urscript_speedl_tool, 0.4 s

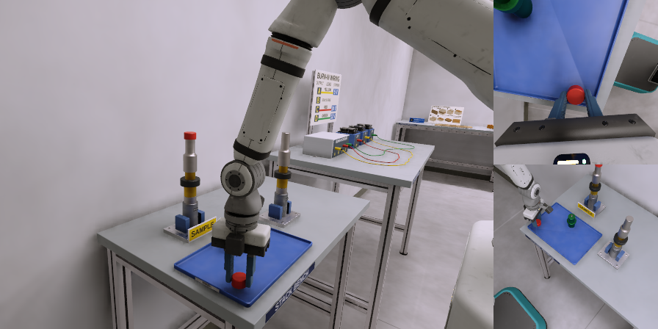R 2 383 545, 1 100 0, 95 0 -31, 33. Base. Camera 417, 1 24 97, 100 -5 0

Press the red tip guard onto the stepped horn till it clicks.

speedl(in_tool([0.000, -0.001, -0.142, 0.00, -0.01, -0.13]), a=5)
rq_move(252)
set_base([0.000, 0.000, 0.000])
